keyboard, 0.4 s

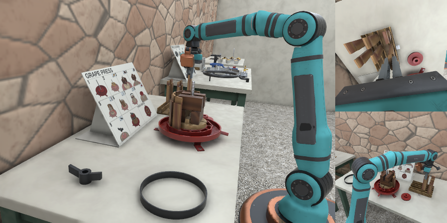R 134 220 1374, 0 100 0, 94 0 -34, 8. Base. Camera 418, 2 30 95, 100 -5 0

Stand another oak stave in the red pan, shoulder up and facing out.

> a43 r57 s78 e14 x8
